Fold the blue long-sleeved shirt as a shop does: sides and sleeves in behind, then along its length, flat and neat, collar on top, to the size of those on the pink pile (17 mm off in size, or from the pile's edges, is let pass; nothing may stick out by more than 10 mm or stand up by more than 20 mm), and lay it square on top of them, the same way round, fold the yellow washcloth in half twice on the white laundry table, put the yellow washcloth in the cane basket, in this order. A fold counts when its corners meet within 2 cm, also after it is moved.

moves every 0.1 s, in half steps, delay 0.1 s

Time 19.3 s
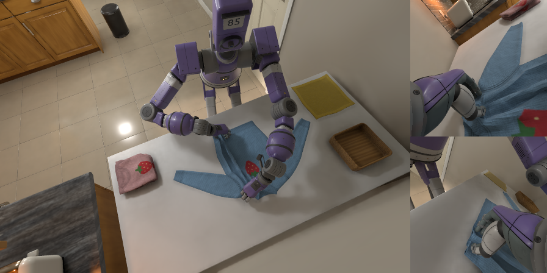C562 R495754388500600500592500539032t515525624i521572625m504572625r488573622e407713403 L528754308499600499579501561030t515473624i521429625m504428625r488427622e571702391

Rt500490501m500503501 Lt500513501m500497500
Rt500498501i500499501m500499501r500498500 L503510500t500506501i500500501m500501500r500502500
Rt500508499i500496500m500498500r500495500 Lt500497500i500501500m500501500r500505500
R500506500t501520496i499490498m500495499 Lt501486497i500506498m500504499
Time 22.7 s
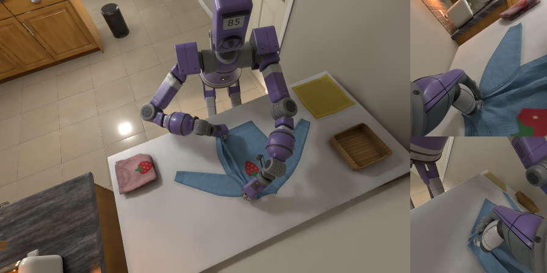C562 R495754388500600500592500539000t516542622i521557624m504558624r488556622e407713403 L528754308499600499579501561000t516457622i521443624m504443624r488444622e571703391

Rt504526486i499482492m500492496r500499500 Lt503474486i499517492m501508496r500501500
Rt504527485i499481492m501491496 L503510500t504474486i499518492m501507497r500502500
R498506501r500499500 Lt504474486
Rt504527485r500499500 Li499519492m500506498
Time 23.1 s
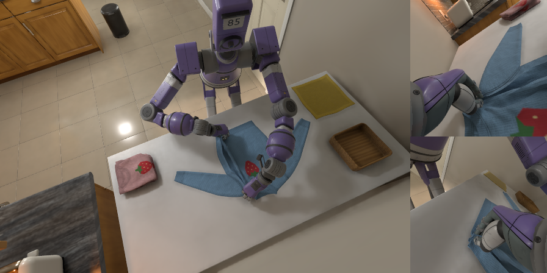C562 R495754388500600500592500539000t515543621i518558624m504558624r488555622e407713403 L528754308499600499579501561000t516455621i520443624m505445623r488446622e571703391

R500506497t505528485i502480491r500498500 Lt504473485i500520491m500507497r500501500
Rm500491496
L501508502r500501500
Ri500479491m500490496
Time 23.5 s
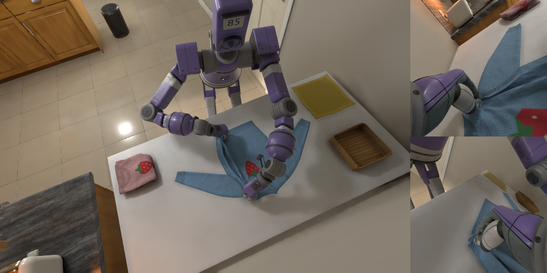C562 R495754388500600500592500539000t516543622i521558625m504558624r488553622e407713403 L528754308499600499579501561000t513453621i517443624m504446623r488447622e571703391

R498506501 Li503520492
hold
hold
Rt506529484 L501510502t506474485i501521491m500507497r500501500
hold
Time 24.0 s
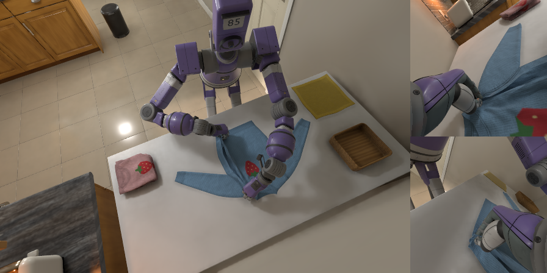C562 R495754388500600500592500539000t514543622i516558625m504557624r488553622e407713403 L528754308499600499579501561000t514454621i519444625m504446623r488447622e571703391

hold
Lt504473485r500501500
Lm501507497
R499504498
R497498500502500499500 L498502501i496520491m501508497
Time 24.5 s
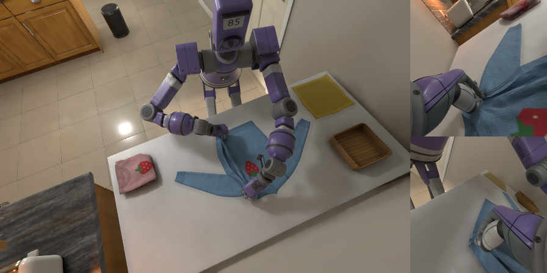C562 R495754388500600500592500539000t514543622i516558625m504557624r488553622e407713403 L528754308499600499579501561000t516453621i523445625m504446624r488449622e571703391

R497488500 L498494501501500502500r500501500
R496478501500500497500 L497482502498500504500
R494470499502500496500 L497472502496500505500t505473484i497521490m501508496
R494466499504500495500r500499500 L497466502498500507500
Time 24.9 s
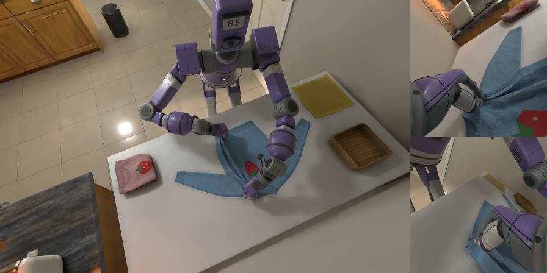C562 R494750388502600501592498539000t514543622i516558625m504557624r488553622e405711403 L528750309497600498579504561000t515453621i522445625m503447624r488450622e573702392

R494462502502500493500 L495462504498500507500
R494458502502500493500 L497458502498500507500
R493458500502500493500 L495456504498500507500
R493456500502500493500 L495456504497500510500
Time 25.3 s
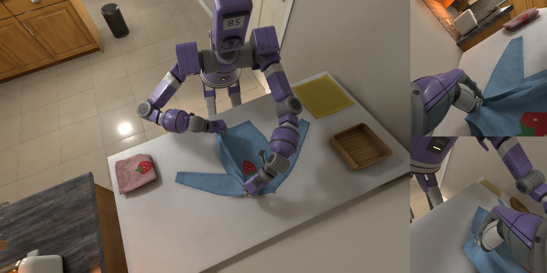C562 R493741388507600503592492539000t514543622i516558625m504557624r488553622e403708404 L527741309492600496579509561000t515453621i522445625m504447624r488450622e577701392

R494456502504500495500 L494456502497500510500
R493456500504500495500 L494456502496500508500
R493458500502500493500 L495458504496500508500
R494460502502500493500 L497458502498500507500
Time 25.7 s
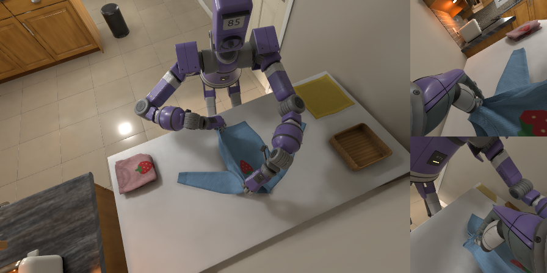C562 R492730388513599505591486539000t514543622i516558625m504557624r488552622e401705404 L525731310485599493578516561000t515453621i522445625m504447624r488450622e580699393

R494462502504500495500 L497460502498500507500e510484500
R494466499504502495500 L496466501498500507500e510486500
R494468499502502496500 L497468502498500507500
R496474501502500496500 L497476502499500506500
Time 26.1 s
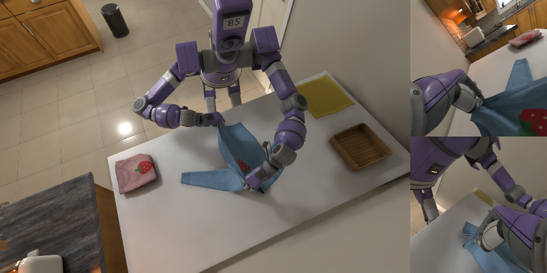C562 R491723389516599507591483538000t514543622i516558625m504557624r488552622e400702404 L524724310480598492577520561000t515453621i522445625m504447624r488450622e582697393

R497478502 L498478501498500504500
R498488501 L498488501
R500496500502500499500e496490501
Re497494502
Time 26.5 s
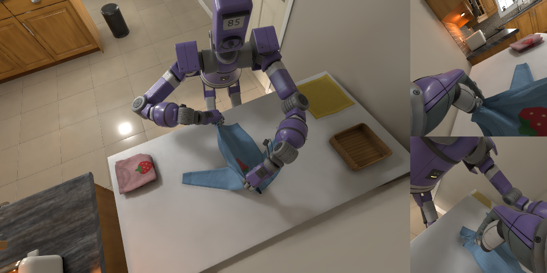C562 R490720389517598508591481538000t514543622i516558625m504557624r488552622e399701404 L524721310479597491576522561000t515453621i522445625m504447624r488450622e583696393

hold
hold
hold
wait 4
R497490500500500497500 L497488500500500503500
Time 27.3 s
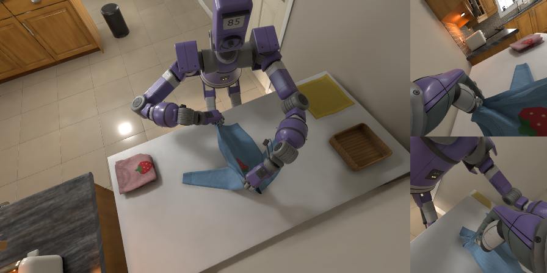C562 R490720389517598508591481538000t514543622i516558625m504557624r488552622e399700405 L524721310479597491576522560000t515453621i522445625m504447624r488450622e582696393

R494478499 L496478501498500507500
R493472500501500494500 L494472502496500508500
R493468500502500493500 L496470501496500508500
R491466502504500492500 L496464501496500508500
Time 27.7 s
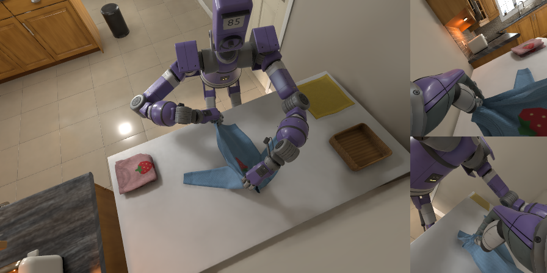C562 R489714389521597509590477538000t514543622i516558625m504557624r488552622e398699405 L522715311474596489575528560000t515453621i522445625m504447624r488450622e583695393

R490462500504500492500 L493462500497500510500
R490460500504500492500 L493460500496500511500
R488456501504500492500 L491456502494500512500
R488454501504500492500 L491454502495500514500
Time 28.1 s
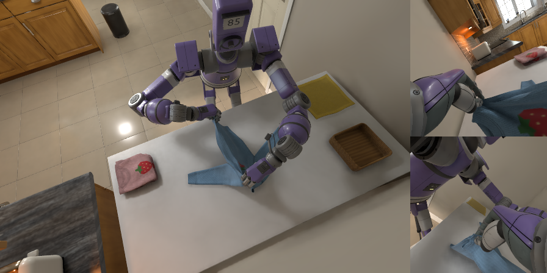C562 R487705389527596512588470537000t514543622i516558625m504557624r488552622e397697406 L521706311466593486573536559000t515453621i522445625m504447624r488450622e584694393

R487452500504498489500 L490452500495500514500
R484448499504498489500 L488448501495500514500
R484448499504500489500 L488448501495500514500
R484446499504500489500e492482503 L487444500494500515500
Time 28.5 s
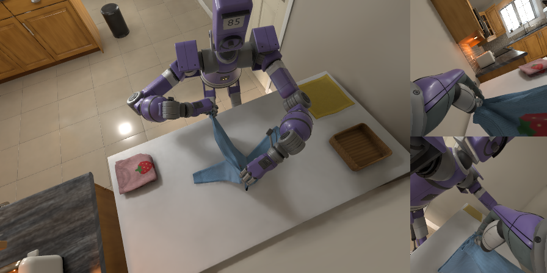C562 R484694389535593515585462536000t514543622i516558625m504557625r488552622e396694407 L518695311457588482568545557000t515453621i522445625m504447624r488450622e584693393

R483446498504500489500 L486444498494500515500e500484497
R483444498506500488500 L484444499494500515500
R482442499506500488500 L484442499492500516500
R480440497506500488500 L484440499492500516500
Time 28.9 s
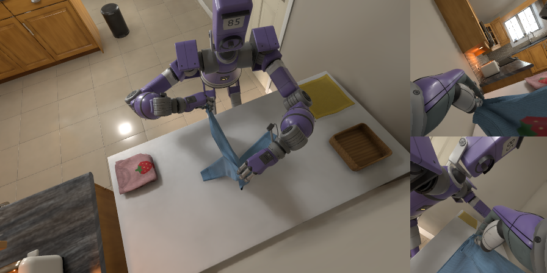C562 R480680389544588518581453534000t514543622i516558625m504557625r488552622e395691407 L514680310446581477562557554000t515453621i522445625m504447624r488450622e583690392

R480440497506500488500 L484442499494500515500
R480440497505500486500 L483442498493500518500
R479440496505500486500 L483440498493500518500
R479440496506500488500e502486493 L482440496492500516500
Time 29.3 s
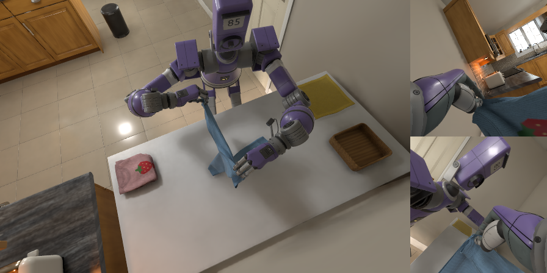C562 R476666388552582522576443532000t514544622i516558625m504557625r488552622e395689406 L510667310436572473554567551000t515453621i522445625m504447624r488450622e580687390

R479440496506500488500 L482438496492500516500
R479442496506500488500e512498483 L480442497492500516500
R479442496504500489500e522508473 L482442496494500515500
R479442496504500489500e531510464 L480442497494500515500
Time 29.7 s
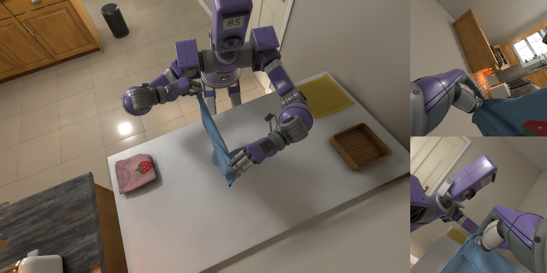C562 R471653387559577524571436530000t514544622i516558625m504557625r488552622e398688402 L505653309428563470546575547000t515453621i522445625m504447624r488450622e576684389

R479444496504500489500e535508461 L480444497494498515500
R478444494504500489500e537504462 L479446496495500514500
R478446494504500489500e527492472 L481446495495500514500
R478450494504500489500e515486483 L479448496495500514500
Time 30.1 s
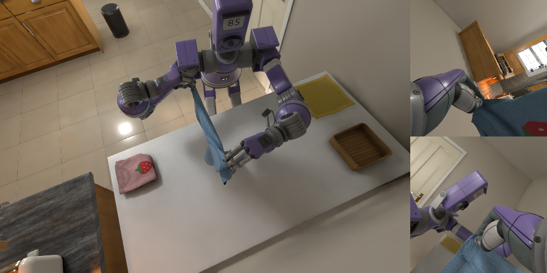C562 R467641386565571527565429528000t514544621i516558625m504557625r488552622e405688394 L501641308422554468538581544000t515453621i522446625m504447624r488450622e571679387

R478452494504500489500m501490495e518486481 L481450495494500512500
R478452494506500491500e523484477 L478452494494500512500
R480452493504500492500 L481454495494498512500
R481456495504500492500 L481456495496498511500
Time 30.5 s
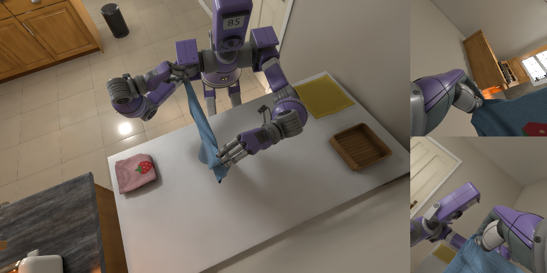C562 R463631385569566529561425526000t514544621i516558625m504557625r488552622e409684390 L497631306418546466531585542000t515453621i522446625m504447624r488450622e565674386

R481458495503500490500 L482458496496500511500
R481462495501500492500 L484462495496500511500
R484466495502500493500 L484466495494500509500
R485468497504500495500 L484468495496500508500e481472502
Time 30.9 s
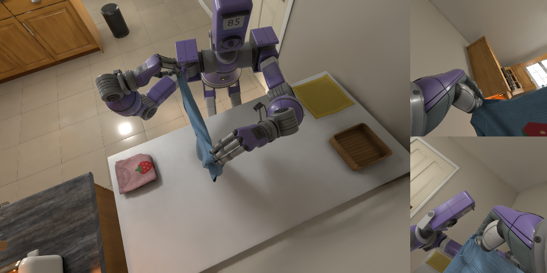C562 R459622384573561530556421524000t514544621i516558625m504557625r488552622e411679389 L493622305415539465525589538000t515453621i522446625m504447624r488450622e559669386

R485470497504500495500i503478490e501488502 L486470495498500507500e488470504
R488474497501500494500 L489474496498498507500e490476503
R491480494502500496500i501477490 L491482494498498504500e488482504
R496486498i494482492m501489495 L494482499497500502500
